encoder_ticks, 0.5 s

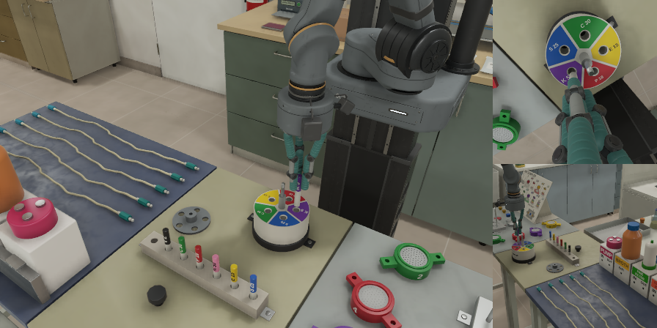R joints -43 74 19 145 -4 19 -46, 369 -9 147, 0 0 -100, 15 -99 0, 11. Torso joints 878. Camera 952 271 657, -66 -47 -59, -57 82 -1
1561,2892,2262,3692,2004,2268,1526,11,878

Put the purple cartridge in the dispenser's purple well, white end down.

1501,2954,2345,3647,2018,2226,1531,7,876
